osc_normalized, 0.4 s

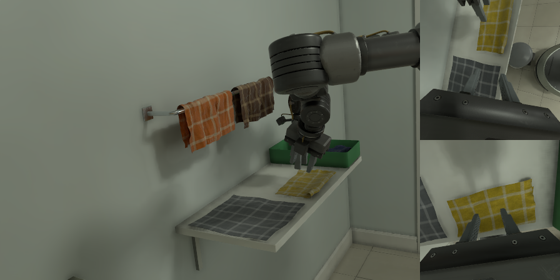R 623 -46 891, 11 1 -99, 4 -100 0, 46. L 531 156 960, 40 -37 -84, -90 0 -43, 42. Base. Camera 41 1253 1339, 57 -79 -23, -82 -56 -12

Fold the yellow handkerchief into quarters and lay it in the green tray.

[-0.034, 0.002, -0.106, -0.003, 0.061, 0.006, 0.16, 0.000, 0.000, 0.000, 0.000, 0.000, 0.000, 0.23, 0.000, 0.000, 0.000]
